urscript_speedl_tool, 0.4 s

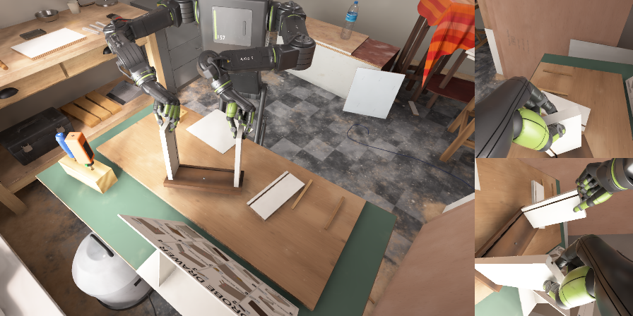R -211 533 602, -9 81 -58, 99 2 -12, 1, tips 16 37 123, 16 60 125, 7 45 62, -10 43 56, -22 42 51. L 16 532 574, -5 83 -55, -100 -1 7, 2, tips 15 -34 124, 16 -57 125, 7 -45 63, -10 -43 56, -22 -42 51. Base. Camera 1594, 1 74 67, 100 -1 0

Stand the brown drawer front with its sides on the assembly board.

speedl(in_tool([0.002, 0.000, 0.000, 0.00, -0.01, 0.00]), a=5) # right
rq_move(255) # right
set_thumb([-0.003, -0.002, 0.002]) # right
set_index([0.000, 0.000, 0.000]) # right
set_middle([0.000, 0.000, 0.000]) # right
set_ring([0.000, 0.000, 0.000]) # right
set_little([0.000, 0.000, 0.000]) # right
speedl(in_tool([-0.003, 0.000, 0.000, 0.01, 0.01, -0.01]), a=5) # left
rq_move(255) # left
set_thumb([-0.008, 0.045, 0.033]) # left
set_index([-0.014, -0.049, 0.044]) # left
set_middle([0.000, 0.000, 0.000]) # left
set_ring([0.000, 0.000, 0.000]) # left
set_little([0.000, 0.000, 0.000]) # left
set_base([0.000, 0.000, 0.000])
